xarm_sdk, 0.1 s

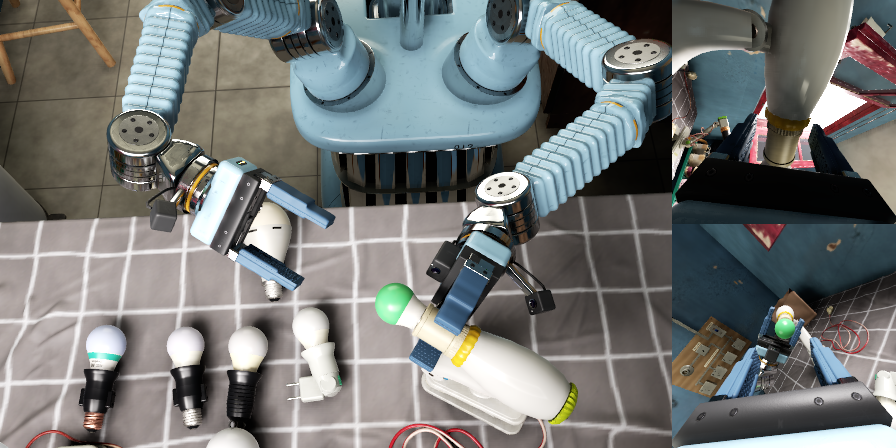R 654 -160 1001, 52 84 -14, 63 -49 -60, 70. L 753 -22 978, 82 -46 33, -21 30 93, 72. Camera 974 -71 1731, -43 -7 -90, 1 100 -8
right.set_servo_cartesian([654.3, -159.6, 1000.7, -103.3, -51.9, -21.5])
right.set_gripper_position(633)
left.set_servo_cartesian([753.2, -21.7, 978.5, 70.3, 8.9, 57.7])
left.set_gripper_position(654)

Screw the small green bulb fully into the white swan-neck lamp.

right.set_servo_cartesian([651.2, -164.8, 1001.9, -103.5, -51.9, -21.2])
left.set_servo_cartesian([729.1, -8.0, 968.3, 70.3, 9.0, 57.7])
